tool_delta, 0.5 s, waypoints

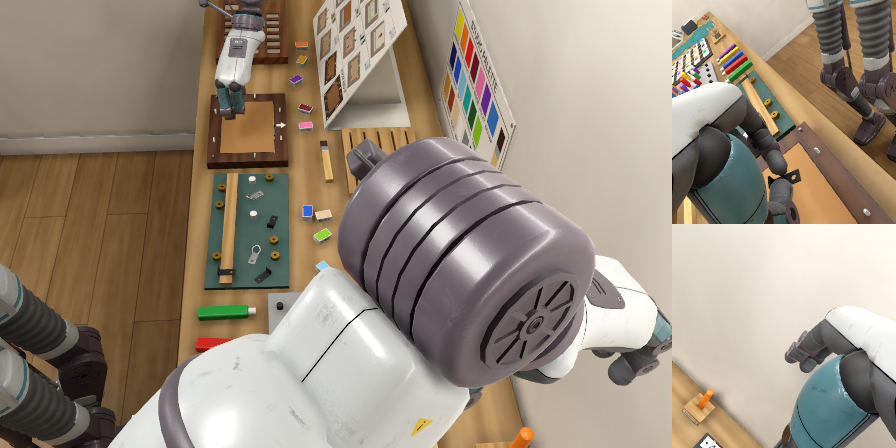R 164 448 233, 0 100 0, 94 0 34, 119, tips 21 -14 152, 30 130 154, 6 130 155. L -174 920 1073, 0 100 -6, 11 6 99, 0, tips 24 -43 133, 27 -71 136, 9 -55 81. Base. Camera 988, 3 76 64, 100 -4 0

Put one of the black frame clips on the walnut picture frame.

R500500500500500500500 L530553523499498465501t501496498i501504498m500500500 B500500500
